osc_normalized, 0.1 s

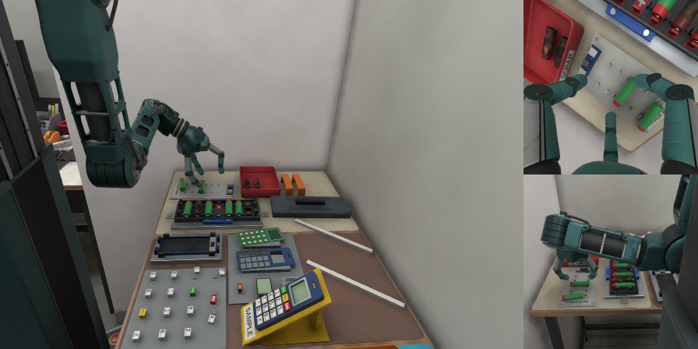R 267 280 45, 35 -2 -94, -94 5 -35, 75, tips 0 -46 152, 39 23 153, -40 23 153. Base. Camera 280 -575 496, 17 87 -46, 99 -16 5

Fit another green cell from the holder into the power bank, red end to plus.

[0.000, 0.000, 0.000, 0.000, 0.000, 0.000, -0.02, 0.000, 0.000, 0.000, 0.000, 0.000, 0.000, 0.000, 0.000, 0.000, 0.000, 0.000, 0.000]
